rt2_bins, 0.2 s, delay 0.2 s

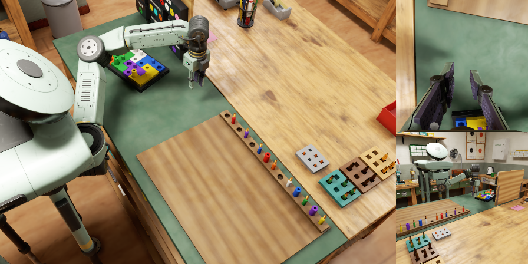R 702 107 1023, -1 0 -100, -99 -16 1, 25. Base. Camera 130 -726 2079, 35 48 -81, 84 -54 4

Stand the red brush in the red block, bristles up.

0 144 86 128 128 127 129 202 128 128 128
